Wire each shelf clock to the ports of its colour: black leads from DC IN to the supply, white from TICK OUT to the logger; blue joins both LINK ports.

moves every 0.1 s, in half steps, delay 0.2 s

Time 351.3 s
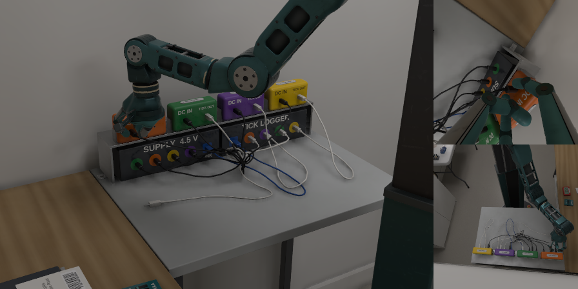C525 R447647588473583549460444573032t500529606i519511652m481511652e516592545

R519484457512498505500
R532484436515490507500
R537488427515482509500
R539504425509466507500
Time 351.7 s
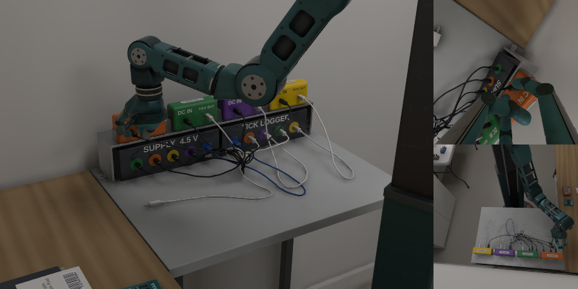C525 R450645580469579553460438568032t500529606i519511652m481511652e522598539

R537520429502452502500
R534532436500444500500
R532536442500442500500
R527538458500442500500
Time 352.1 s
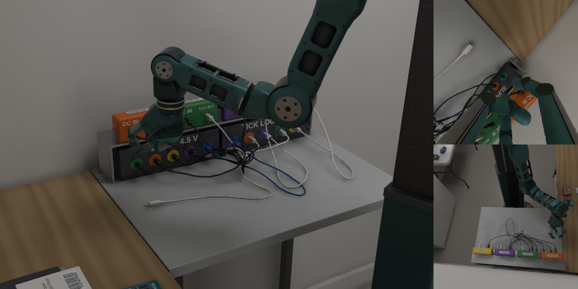C525 R457647565451576543443435550032t500529606i519511652m481511652e538604531

R520540477500444498500
R516542493500444498500
R510544505498442498500
R509548511498442498500
